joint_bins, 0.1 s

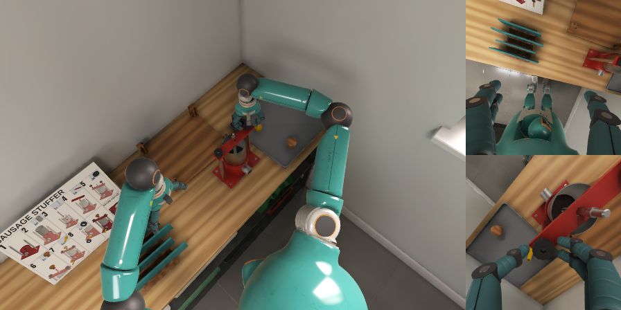R joints 132 100 -110 90 -71 91 155, 453 -484 1050, 0 0 -100, 79 61 0, 43, tips 0 -31 145, 12 30 146, -12 30 147. L joints 137 33 -67 67 -64 112 -17, 439 -30 1227, 0 0 -100, 0 -100 0, 126, tips 0 75 145, 12 -74 147, -12 -74 147. Torso joints 442. Base. Camera 90 81 2076, 29 -36 -88, -84 -54 -6

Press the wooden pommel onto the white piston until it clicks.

129 128 129 127 128 130 128 88 128 128 128 128 128 128 128 128 128 128 128 128 128 128 128 128 255 128 128 128 128 128 128 128 128 128 128 128 128 128
